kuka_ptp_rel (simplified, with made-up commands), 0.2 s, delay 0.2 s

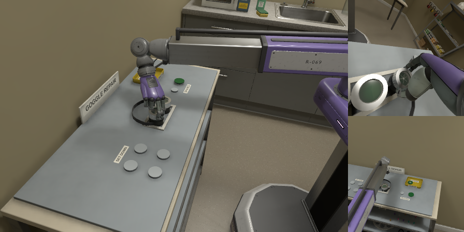R joints 9 86 277 31 -106 -122, 736 -22 903, 1 0 -100, -45 90 -1, 52, tips 15 14 122, 23 81 123, 6 81 123, -8 29 64, -17 31 56. Torso joints 663. Base. Camera 686 752 1467, -2 -80 -60, -100 -2 5

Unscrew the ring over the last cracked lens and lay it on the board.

PTP_REL {A1 0.04, A2 -0.02, A3 0.5, A4 0.05, A5 -0.18, A6 -0.18}
GRIP(53.7)
SET_thumb({thumb_x 0.0, thumb_y -8.5, thumb_z 1.5})
SET_index({index_x 0.5, index_y 6.3, index_z 0.5})
SET_middle({middle_x 0.0, middle_y 5.7, middle_z 1.0})
